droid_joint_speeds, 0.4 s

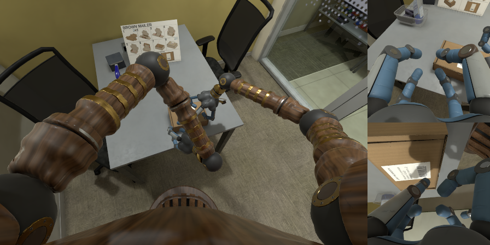R joints 45 55 -101 81 -93 64 66, 633 -74 131, -16 51 -85, -80 44 41, 24, tips 0 -9 183, 34 0 132, 0 34 132, -34 0 133. L joints -16 77 -140 106 -126 113 133, 485 36 213, 72 54 -44, 68 -38 63, 50, tips 0 35 178, 34 0 179, 0 -35 179, -34 0 179. Torso joints 531. Base. Head 0 62. Camera 103 -2 1006, 47 0 -88, 0 -100 0

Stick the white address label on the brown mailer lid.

[0.14, 0.19, 0.11, 0.00, 0.20, 0.21, -0.16, 0.92, 0.000, 0.014, -0.007, 0.000, 0.000, 0.000, 0.000, 0.000, 0.000, 0.000, 0.000, 0.000, 0.00, 0.00, 0.00, 0.00, 0.00, 0.00, 0.00, 0.74, 0.000, 0.000, 0.000, 0.000, 0.000, 0.000, 0.000, 0.000, 0.000, 0.000, 0.000, 0.000, 0.000, 0.000, 0.000, 0.000, 0.00, 0.00]
